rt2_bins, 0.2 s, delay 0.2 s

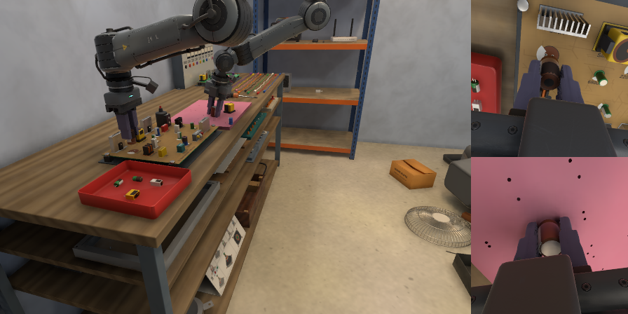R 342 -138 790, 24 5 -97, 97 6 24, 26. L 364 280 842, 0 0 -100, 19 -98 0, 24. Base. Camera -276 832 1127, 43 -80 -43, -89 -46 -3

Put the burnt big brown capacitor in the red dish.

0 128 128 128 128 125 129 255 128 128 128 128 128 128 255 128 128 128
